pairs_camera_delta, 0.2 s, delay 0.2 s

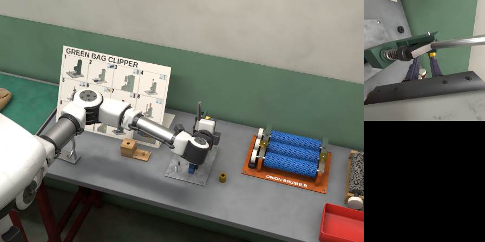R 99 18 1630, 25 -32 91, 13 -92 -36, 26. Base. Camera 1291, 1 -73 -69

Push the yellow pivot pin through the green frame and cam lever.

position x=-3 y=-1 z=+1 | base forward=+0 left=+0 turn_left=+0.0
